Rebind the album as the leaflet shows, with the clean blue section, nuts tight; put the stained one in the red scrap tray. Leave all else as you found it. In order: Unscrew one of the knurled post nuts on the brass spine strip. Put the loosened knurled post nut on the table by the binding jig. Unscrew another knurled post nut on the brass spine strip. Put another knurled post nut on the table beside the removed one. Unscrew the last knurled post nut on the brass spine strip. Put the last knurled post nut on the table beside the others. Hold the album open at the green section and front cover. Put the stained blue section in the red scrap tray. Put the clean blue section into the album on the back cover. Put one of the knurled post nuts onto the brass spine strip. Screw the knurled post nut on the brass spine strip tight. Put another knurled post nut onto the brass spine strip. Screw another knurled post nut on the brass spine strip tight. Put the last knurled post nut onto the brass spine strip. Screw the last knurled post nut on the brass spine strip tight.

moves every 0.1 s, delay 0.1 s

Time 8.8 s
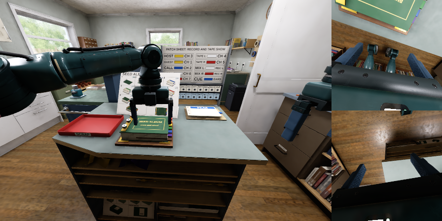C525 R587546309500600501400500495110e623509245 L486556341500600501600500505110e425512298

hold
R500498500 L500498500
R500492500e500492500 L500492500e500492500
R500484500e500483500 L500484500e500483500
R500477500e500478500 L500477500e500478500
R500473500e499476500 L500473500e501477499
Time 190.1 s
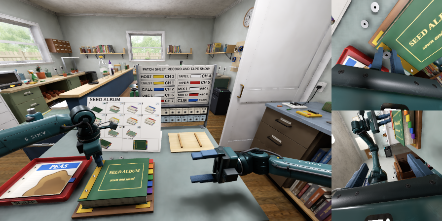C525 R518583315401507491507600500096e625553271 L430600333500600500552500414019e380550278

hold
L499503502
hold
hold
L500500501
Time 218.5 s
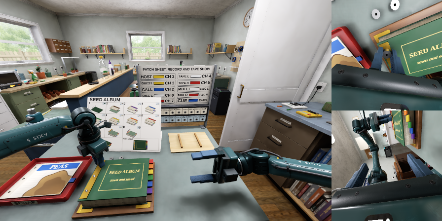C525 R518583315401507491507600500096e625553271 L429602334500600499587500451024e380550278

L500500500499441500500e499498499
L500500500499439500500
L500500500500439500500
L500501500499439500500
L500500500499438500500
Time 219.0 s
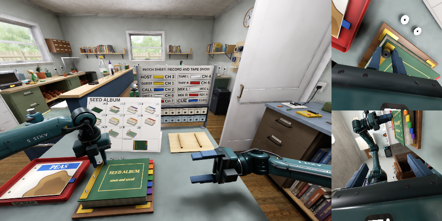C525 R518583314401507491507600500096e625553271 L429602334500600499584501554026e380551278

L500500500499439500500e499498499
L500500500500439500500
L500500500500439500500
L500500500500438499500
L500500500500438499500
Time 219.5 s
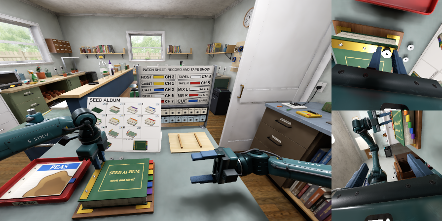C525 R518584314401507491507600500096e625553272 L429603334500600499477501597026e380551278

L500500500499439500500
L500500500499439500500e501498502
L500500500499439500500
L500499500499439500500
L500499500500438499500
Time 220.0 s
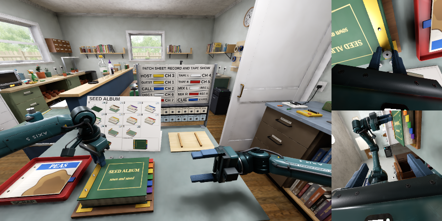C525 R518582315401507491507600500096e625552271 L429601334500600499405500532026e380550278

L500500500500439500500
L500501500499439500500
L500501500499440500500e500498500
L500500500499439500500
L500499500500439500500
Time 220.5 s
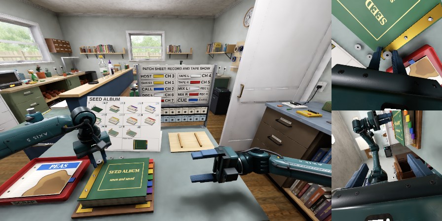C525 R518583315401507491507600500096e625552271 L429602334500600499438499421026e380551278

L500501500499439500500
L500500500499439499500
L500500500499439499500
L500500500500442500500e499498499
L500500500500464500500
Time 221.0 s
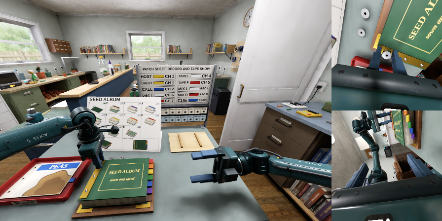C525 R518583314401507491507600500096e625552271 L429602334500600499542499409026e380552278

L500500500500486500500
hold
L500500500
L500500500500501500489
hold
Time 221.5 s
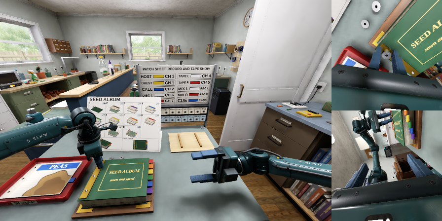C525 R518583315401507491507600500096e625552271 L429602334500600500553500415021e380551278

L500500500500505500500
L500500500500526500500
L500500500500548500494
L500500500501558500500
L500500501501561500500
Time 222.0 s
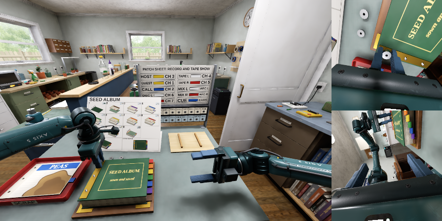C525 R518583315401507491507600500096e625553271 L429602334500600499497499400020e380551278

L500500501501561501500
L500500501501561501500
L500500501501560500500e499497499
L500500502501561500500
L500500502502562500500
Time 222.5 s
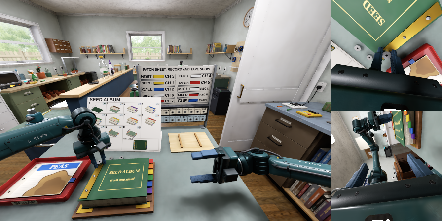C525 R518583315401507491507600500096e625553272 L429602333499600498409499459020e380551278

L501500502502561499500
L501500502501561499500
L501500502501561500500
L502500502501560500500e499497499
L502500501501561499500
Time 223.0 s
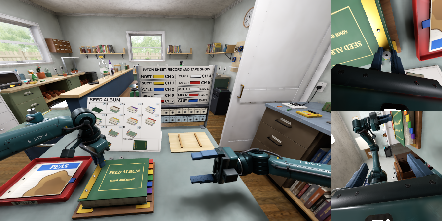C525 R518583314401507491507600500096e625553271 L429603334499600499422500563019e380551278

L501500500501562499500
L501500500501561500500
L500500500501561500500
L500500501501561500500
L500500501501561500500
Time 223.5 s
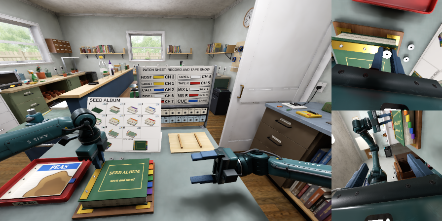C525 R518584315401507491507600500096e625553272 L429603334500600499524501597019e380552278

L500500501501561500500
L500500501501561500500e500495501
L500500502502561500500
L501500502502561500500
L501500502502561500500
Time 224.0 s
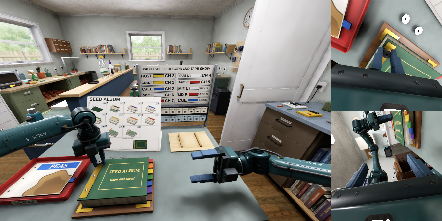C525 R518582315401507491507600500096e625552271 L429602333500600499595501532019e380549278

L501500502501561500500
L501500502501557500500
L501500502501536500500
L502500502501510500510
L502500502501479499507
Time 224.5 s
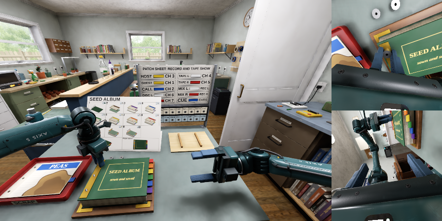C525 R518582315401507491507600500096e625552271 L429602334500600499586500448020e380550278

L501500501500453499500
L499500500499441500500e500499500
L499500500499439500500
L500500500500439500500
L500500499499439500500
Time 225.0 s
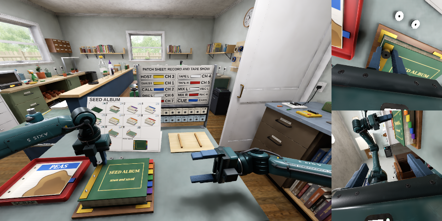C525 R518583314401507491507600500096e625553271 L429602334500600499590500544026e380551278

L500500500499439500500e499498499
L500500500499438500500
L500500500500438500500
L500500500500439500500
L500500500500439499500
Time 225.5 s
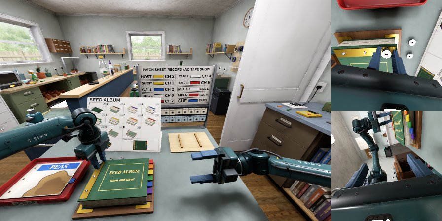C525 R518583314401507491507600500096e625553271 L429602334499600499499501600026e380551278

L500500500499440499500
L500500500499440500500e499498499
L501500500499439500500
L501500500500438500500
L500500500500439500500
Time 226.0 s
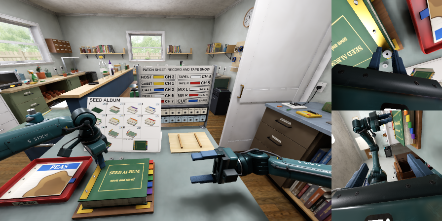C525 R518584315401507491507600500096e625553272 L429603334500600499415501552026e380551278

L499500500499439500500
L500500500499438499500e499499499
L500500500499439499500
L500500500499439500500
L500500500499439500500
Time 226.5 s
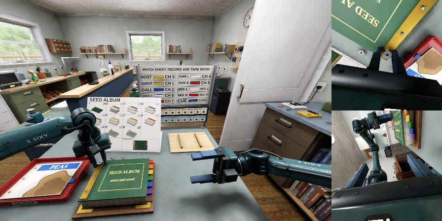C525 R518583315401507491507600500096e625553272 L429603334500600499416500446026e380551278

L500500500499439500500
L500500500499439500500e499498499
L500500500499439500500
L500500500499439500500
L500500500499442500500
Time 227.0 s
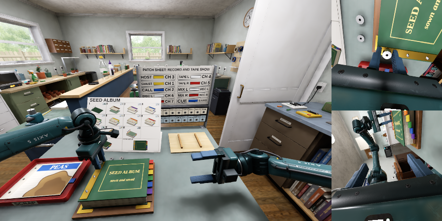C525 R518584315401507491507600500096e625553272 L429603334500600499512499401026e380552278

L500500500500464500500
L500500500500487500500
hold
hold
L500500500500501500489
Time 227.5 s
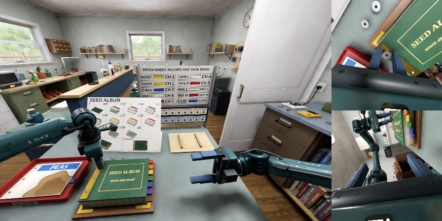C525 R518584314401507491507600500096e625553272 L429603334500600499553499415026e380553278

L500500500500505500500
L500500500500525500500
L500500500501548500500
L500500500501559500500
L500500501501561500494e500495501
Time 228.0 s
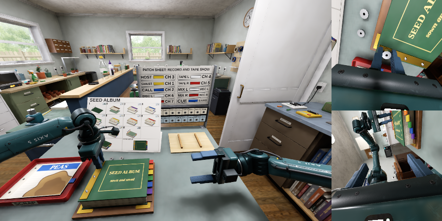C525 R518584315401507491507600500096e625553272 L429603334500600499508499400020e380553278

L500500501501560500500
L500500501501561500500
L500500501502562500500
L500500502502561500500
L500500502502561500500
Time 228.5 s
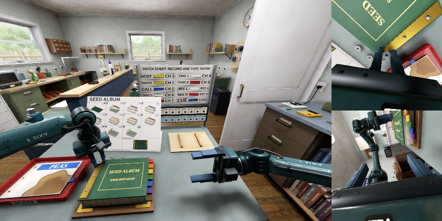C525 R518582315401507491507600500096e625552271 L429602333500600499414499449020e380551278

L501500502502561500500
L501500502501560500500
L501500502501561500500
L501500502501562499500e499497499
L502500501501561499500
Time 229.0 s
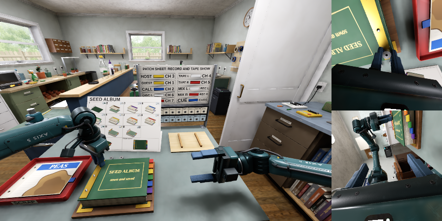C525 R518583314401507491507600500096e625552271 L429602334500600499423501564019e380551278

L501500500501561500500
L501500500501561500500
L500500500501561500500
L500500501501560500500
L500500501501560500500
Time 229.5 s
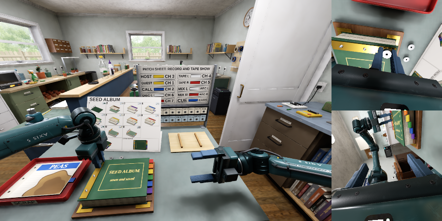C525 R518583315401507491507600500096e625552271 L429602334500600499524501597019e380551278

L500500501501561500500e499496499
L500500501501561500500
L500500501502561500500
L501500502502561500500
L501500502501561500500
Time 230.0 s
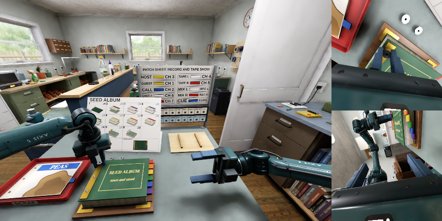C525 R518583315401507491507600500096e625553272 L429603333500600499595501532019e380551278

L501500502501561500500
L501500502501557500500
L501500502501538499500
L502500502501511499510
L502500502501478499507
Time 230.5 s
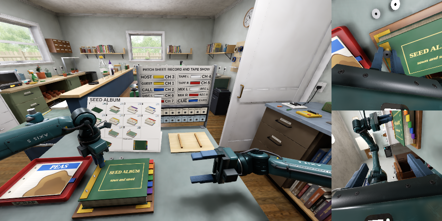C525 R518583315401507491507600500096e625553272 L429603334500600499585500448025e380551278

L500501500500453500500e499498499
L499500499499441500500
L499500499499438499500
L500500500499439499500
L500500500499439500500
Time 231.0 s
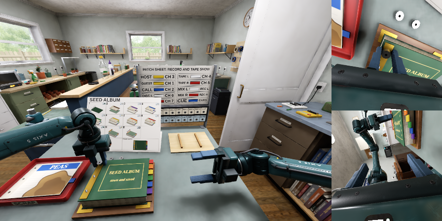C525 R518583315401507491507600500096e625553271 L429603334500600499590500544026e380551278

L501500500499439500500e501498502
L500500500500439500500
L500500500500439500500
L500500500499438499500
L500501500499438499500
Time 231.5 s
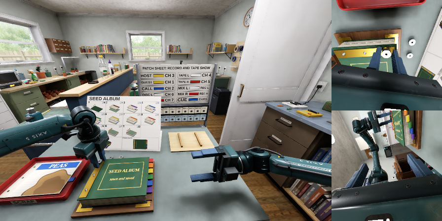C525 R518582315401507491507600500096e625552271 L429601334500600499499501600026e380550278

L500500500499439500500
L500500500500439500500e501498501
L500500500500439500500
L500500500500439500500
L500501500499439500500
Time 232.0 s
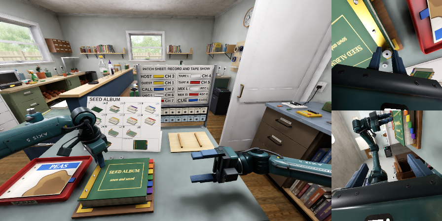C525 R518583315401507491507600500096e625552271 L429602334500600499409500542026e380551278

L500500500499439499500
L500500500499439499500
L500500500499440500500e499498499
L500500500499438500500
L501500500499439500500
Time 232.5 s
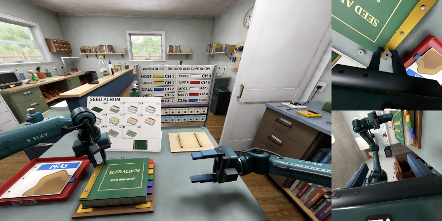C525 R518583315401507491507600500096e625552271 L429602334500600499422500437026e380551278

L500500500499439500500
L500500500499439500500
L500500500500438500500e500499500
L500500500500439500500
L500500500499443500500
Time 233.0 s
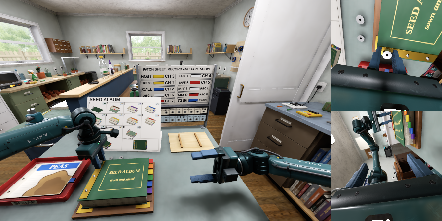C525 R518583315401507491507600500096e625553271 L429602334500600500523500403026e380552278

L500500500499464500500
hold
L500500499500498500500
hold
L500501500
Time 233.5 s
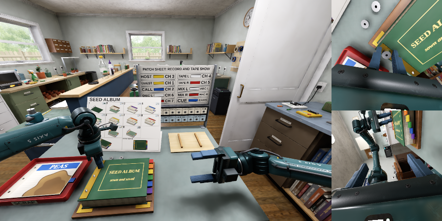C525 R518583315401507491507600500096e625553271 L429602334500600499553500415026e380552278

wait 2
L500499500500501500483
L500498500500505500500
L500498500500525500500
L500498500501548500500
L500498500501559500500
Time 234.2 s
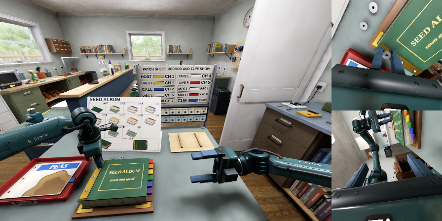C525 R518583314401507491507600500096e625553271 L429602334500600499530499405020e380552278

L500498501501561500500e500497500
L500498501501561500500
L500498501501561500500
L500498501501561500500
L500498502502561500500
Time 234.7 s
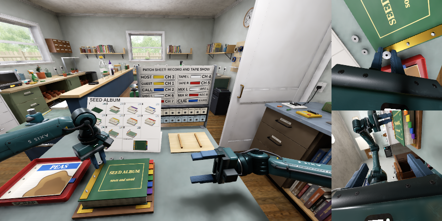C525 R518583315401507491507600500096e625553272 L429603333500600498436499423020e381552278

L500498502502562500500e499497499
L501498502502561499500
L501498502502561499500
L501498502502561499500
L501498501501562500500
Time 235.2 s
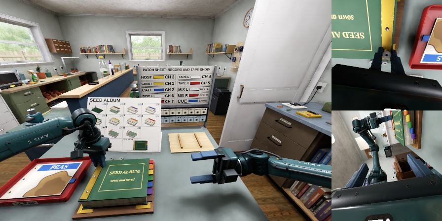C525 R518584314401507491507600500096e625553272 L429603334500600499406500534020e380552278

L501498500501562500500
L501498500501562500500
L500499500501561500500e500495501
L500499500501561500500
L500498501501562500500
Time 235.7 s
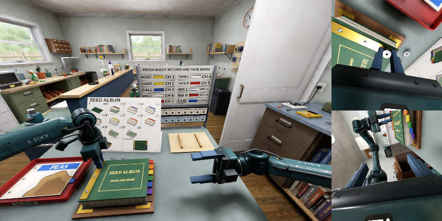C525 R518583315401507491508600500096e625553271 L429602334500600499491501600019e380550278

L500499501501561500500
L500499501501561500500
L500499501501561500500
L500499501502561500500
L500499502502561500500e500497500
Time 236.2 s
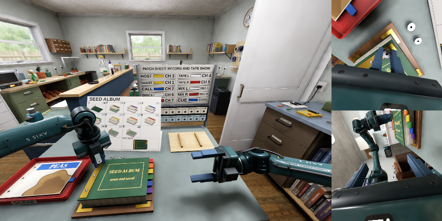C525 R518582315401507491507600500096e625552271 L429601333500600498585501552019e380550278

L501499502502562500500
L501499502502562500500
L501499502501557500500
L501498502501537500500
L501498502501515500500
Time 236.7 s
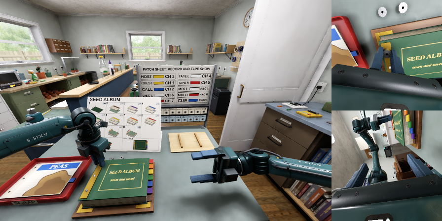C525 R518583315401507491507600500096e625553271 L429602333500600498587500452019e380550278

hold
L500500500500500500500
hold
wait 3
L500500500500500500510
L500500500500500500507
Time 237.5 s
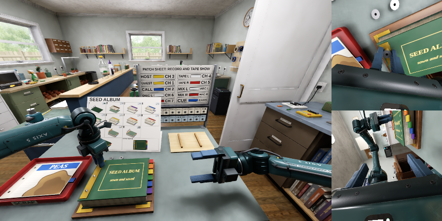C525 R518583315401507491507600500096e625553271 L429602333499600499585500447019e380550278

hold
hold
L500499500500498500505
L500490500500486500500
L501480501500472500500
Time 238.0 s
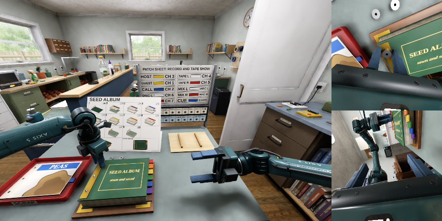C525 R518583315401507491507600500096e625553271 L429602333499600499587500450033e380550278

L504478507500464500500
L508482514500463500500
L515490525500464500500
L520496534500463499500
L522505536500463499500
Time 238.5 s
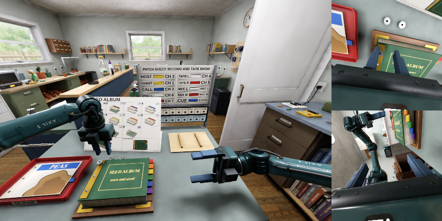C525 R518583315401507491507600500096e625553271 L434593342499600499599501512034e385547284

L520512533500463500500
L514523524500463500500
L508531514501463500500
L503532506501463500500
L501525502500465499500e500508499
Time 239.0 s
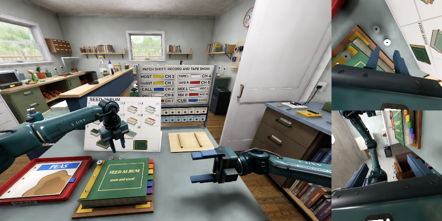C525 R518583314401507491507600500096e625552271 L441605355499600500564501577034e398552294

L500513500500477499500
L499504500
hold
hold
L499508500
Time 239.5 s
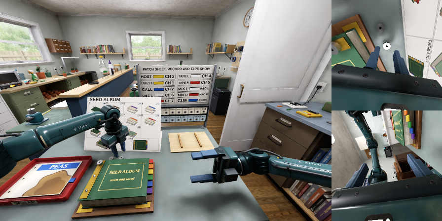C525 R518583315401507491507600500096e625552271 L441608355500600500547500588034e397553294

L499516500
L498519500
L499518500
L499516501
L500513500
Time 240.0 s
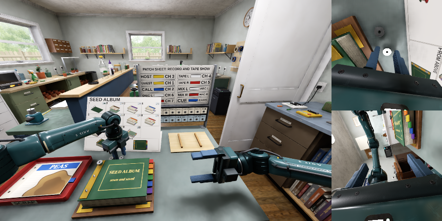C525 R518583315401507491507600500096e625552271 L440616355500600500547500588034e397556294

L500508500
hold
hold
L500500500500500500481
hold
hold
